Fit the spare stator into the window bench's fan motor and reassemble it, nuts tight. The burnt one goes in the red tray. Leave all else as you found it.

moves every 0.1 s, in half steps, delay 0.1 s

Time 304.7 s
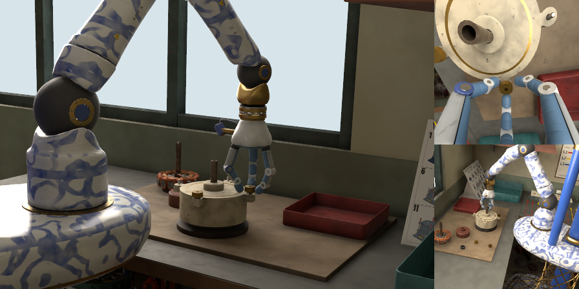C511 R520588593500600500594500535028t500479647i520511647m480511646e473470558

R500500500500492500500t500505500i495497500m504498500
R500500500500480500500t500499500i495497500m504498500
R500500500500444500500t500499500i495497500m501500500
R501500498500408500500t500505498i495497497m504498498
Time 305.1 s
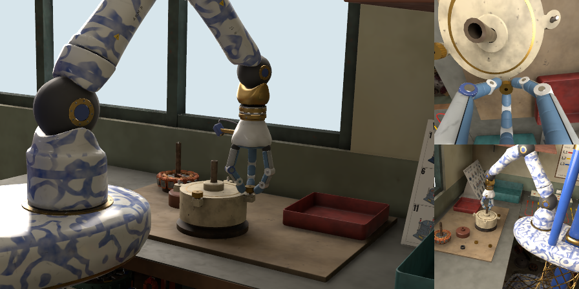C511 R520588593500600500589500546022t500480647i515509648m483509647e474470557

R501500498500390500500t500511496i490494494m511494495
R501498498500386500500t500515493i484490489m516491491
R503498499500386500500i484489489
R503498499500388500500i484489490
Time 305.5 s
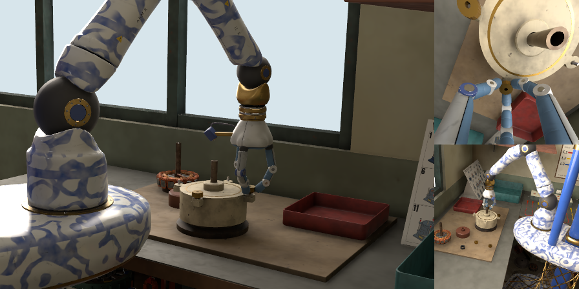C511 R520588593500600500529500596019t500482646i514509647m485509646e478470552

R503496499500386500500
R503496499500386500500
R503494499500386500500
R504494500500386500500
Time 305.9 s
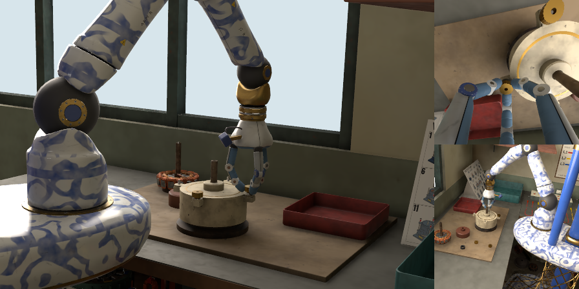C511 R520588592500600500449500586018t500482646i514509647m485509646e482471547

R504492502500386500500
R504490502501386498500
R504490502501386498500
R504488502501392498500
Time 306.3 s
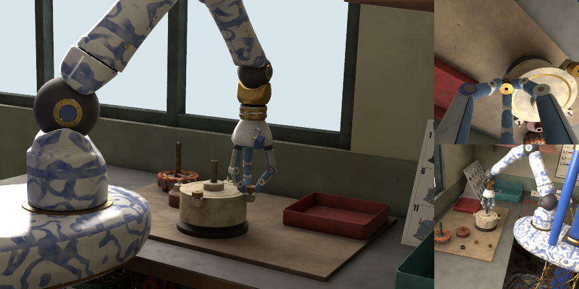C511 R520588592500600500402500520019t500483646i514509647m485510646e486472542

R504488502500432500500
hold
hold
Ri483488489m515489491
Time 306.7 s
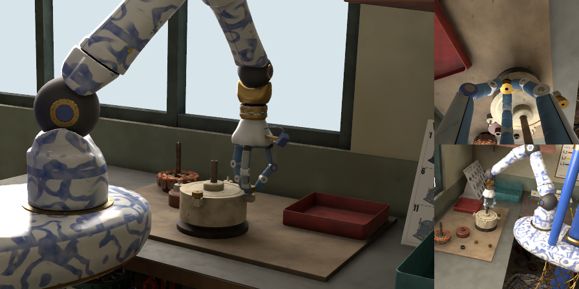C511 R520588592499600499402499479019t500483646i514510647m485510647e488473540

Rt500509496i487491492m511492493
Rt500503499i496497498m504497498
Rt500499500i501500500m499500500
Rt500499500i501500500m499500500
Rt500498500i501500500m499501500
Rt500497500i501501499m498501499
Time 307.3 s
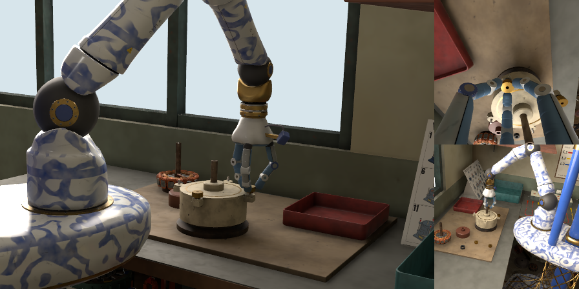C511 R520587593500600500402500480023t500482646i516511648m483511647e487473540

Rt500495500i505502499m496502500
Ri505502499m497501500
R496506498500502500500t500497500i503501499
R495510497i501500500
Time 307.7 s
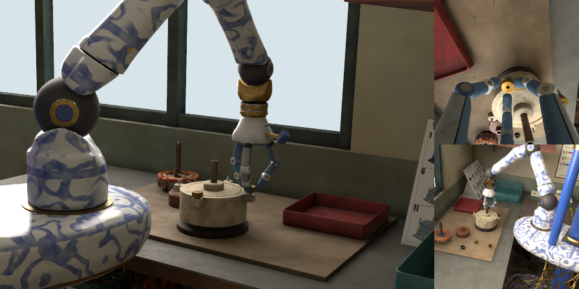C511 R521587593500600500402500480031t500477646i521513647m480513647e487473540

R496508498500506500500i500499500
R500504500500512500500
R500500500500544500500
R500500500500582500500
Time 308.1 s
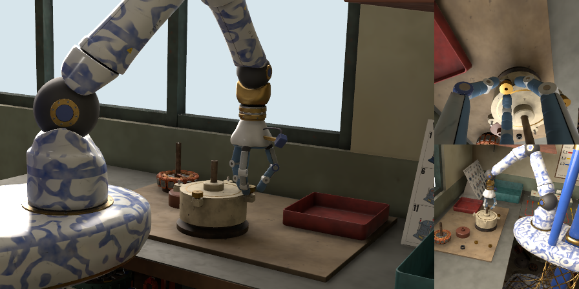C511 R520588592500600500401500488032t500476646i521512647m480513647e487473541

R500500500500606500500
R500500500500614500500
R500498500500614500500
R498498499500614500500
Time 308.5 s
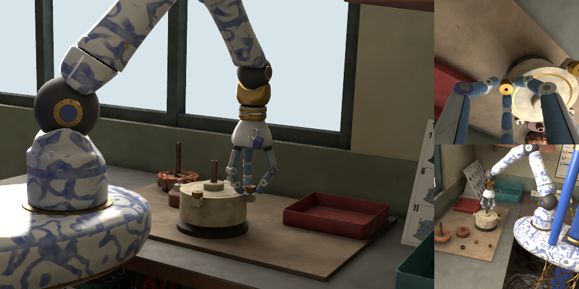C511 R520588592500600500420500560032t500476646i521512647m480513647e483471546

R500500500500612500500
R500500500500614500500
R500500500500614500500
R498498499500612500500
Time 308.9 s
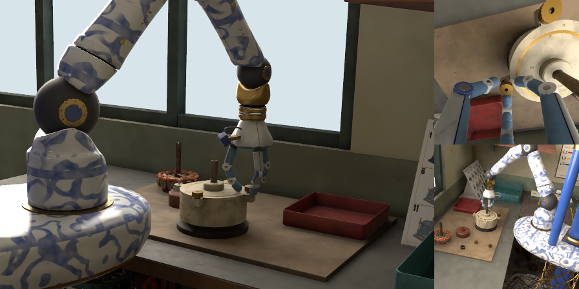C511 R520588592500600500491500600032t500476646i521512647m480513647e478470551

R500498500500612500500
R500500500500612500500
R499500502500614500500
R500500500500614500500
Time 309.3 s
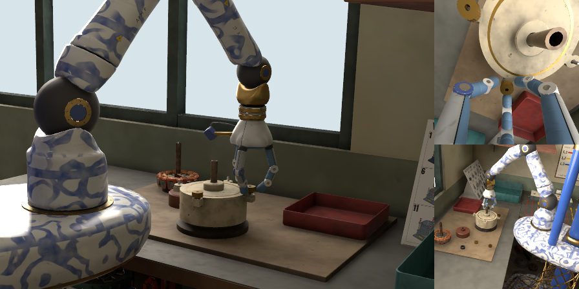C511 R520588592500600500567500574032t500476646i521512647m480513647e474469556

R500500500500614500500
R500500500500612500500
R500498500500612500500
R498498499500612500500
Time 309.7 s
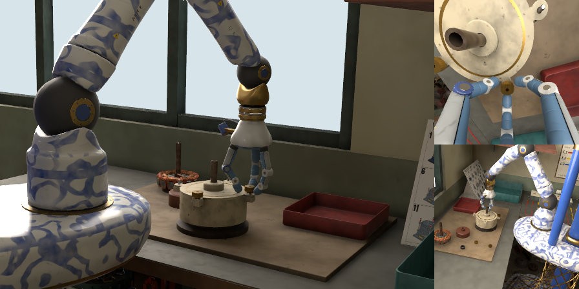C511 R520588592500600500600500500032t500476646i521512647m480513647e471470561

R498500499500612500500
R500500500500612500500
R500500500498614499500
R500500500498614499500
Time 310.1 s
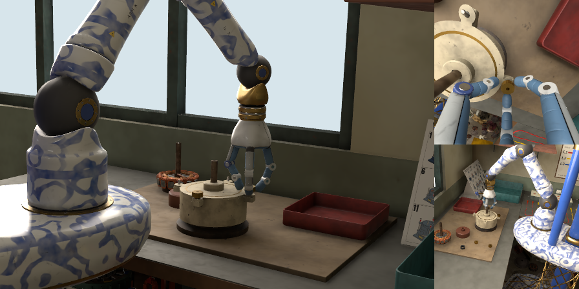C511 R520588592500600500568500426032t500476646i521512647m480513647e467471566

R499500502500612500500
R500500500500610500500
R500500500500576500500
R500500500500532500500
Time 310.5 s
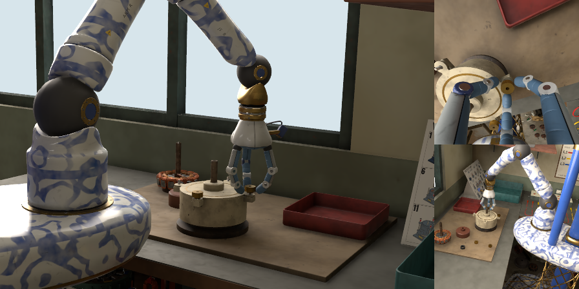C511 R520588592500600500494500400032t500476646i521512647m480513647e463472571

hold
hold
R503498499t500501500i499499500m501498500
R505498498498496499500t500504500i496497500m504497500
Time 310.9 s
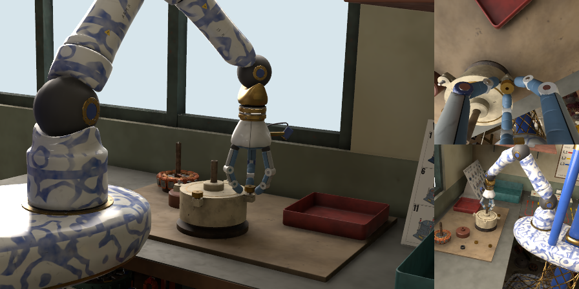C511 R520588592499600500488500401032t500476646i521512647m480512647e463472571

Rt500504500
R501500498500494500500t500504500i495498500m505497500
R500500500500492500500t500504500i495498500m505497500
R500500500500482500500t500499500i495498500m501499500
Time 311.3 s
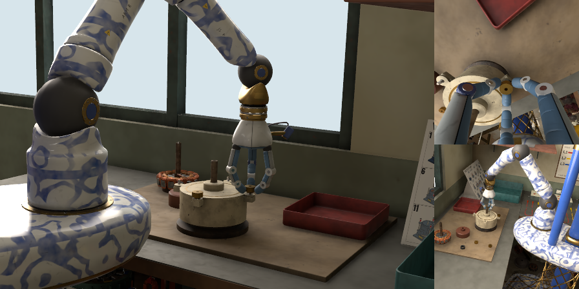C511 R521588592500600500492500400022t500480647i516509647m484509647e463472571

R500500500500444500500t500499500i498498500m500500499
R501500498502406501500t500505498i494496497m508495496
R500500500502390501500t500511496i489493493m514493493
R500500500500386500500t500515494i484490490m519490490
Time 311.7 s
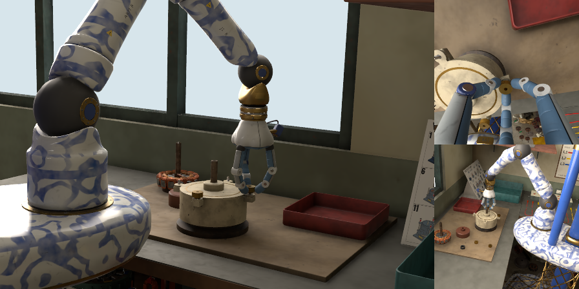C511 R521588592500600500547500412019t500481646i514509647m485508647e466471567

R500498500500384500500
R498498499500384500500t500513494m517490491
R498498499500386500500
R498498499500386500500
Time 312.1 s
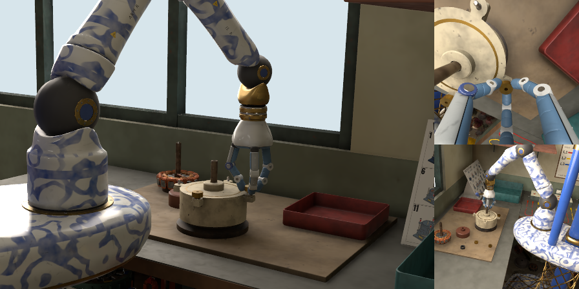C511 R521588592500600500597500477018t500482646i514509646m486508647e470470562

R498498499499384502500
R499498497499384502500
R499498497500386500500
R499498497502384501500
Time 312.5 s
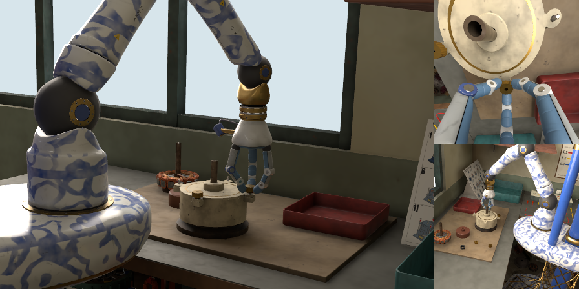C511 R520588592500600500581500558018t500482646i514509646m486509647e474470557

R499498497499386502500
R499498497499386502500
R499498497500384500500
R499498497500384500500
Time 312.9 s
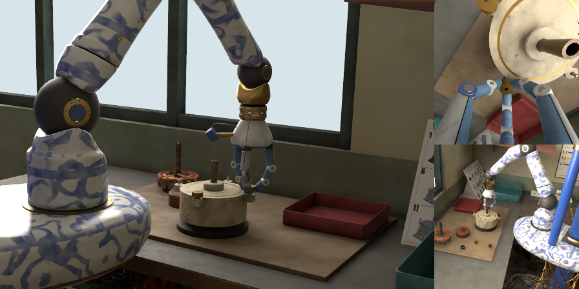C511 R520588592500600500511500599019t500482646i514509647m486509647e478470552

R499498497500386500500
R499498497500384500500
R499496497500384500500
R501494498500384500500
